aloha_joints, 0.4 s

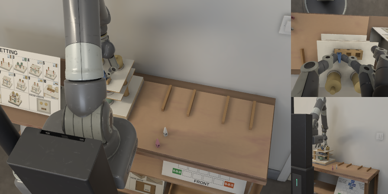R joints -13 38 6 111 -11 44 -80, 505 162 247, -14 3 -99, 7 100 2, 6, tips 0 -16 175, 30 94 176, 0 13 177, -30 95 176. Torso joints 932. Camera -404 -336 1302, 60 21 -77, 25 -97 -7
[-0.220, 0.668, 0.105, 1.933, -0.194, 0.776, -1.402, 0.04, 0.000, -0.016, 0.175, 0.030, 0.094, 0.176, 0.000, 0.013, 0.177, -0.030, 0.095, 0.176, 0.932]

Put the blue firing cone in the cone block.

[-0.220, 0.673, 0.106, 1.934, -0.192, 0.767, -1.399, 0.07, 0.000, -0.020, 0.175, 0.030, 0.095, 0.176, 0.000, 0.016, 0.178, -0.030, 0.095, 0.176, 0.932]
